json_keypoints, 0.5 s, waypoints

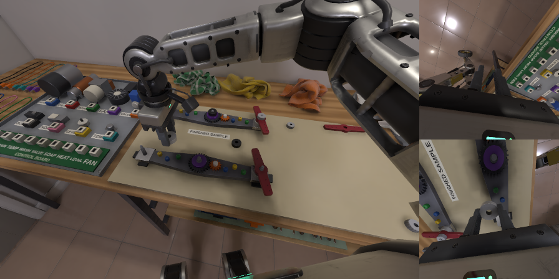R 430 49 936, 0 0 -100, -93 36 0, 36. L 301 430 1014, 0 0 -100, 100 -10 0, 24. Base. Head -10 49. Camera 117 -13 1269, 64 -11 -76, -17 -99 0
{"right": {"points": [430.4, 49.4, 1055.7, 456.5, 39.2, 935.7, 404.1, 59.1, 935.7]}, "left": {"points": [300.7, 429.6, 1134.0, 322.5, 427.5, 1014.0, 278.6, 431.9, 1014.0]}, "base": [0.0, 0.0, 0.000], "head": [-0.169, 0.862]}

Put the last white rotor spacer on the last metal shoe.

{"right": {"points": [427.3, 126.4, 1053.5, 437.1, 123.1, 933.5, 418.4, 130.3, 933.4]}, "left": {"points": [300.4, 429.9, 1134.1, 322.2, 427.8, 1014.1, 278.3, 432.1, 1014.1]}, "head": [-0.168, 0.862]}
